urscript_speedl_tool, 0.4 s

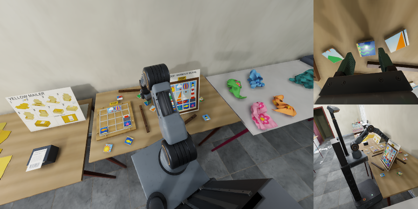R -88 706 586, 0 100 1, 60 1 -80, 61. Base. Camera 753, 0 80 60, 100 0 0

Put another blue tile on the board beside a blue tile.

speedl(in_tool([0.003, 0.000, 0.003, 0.00, 0.00, 0.00]), a=5)
rq_move(88)
set_base([0.000, 0.000, 0.000])
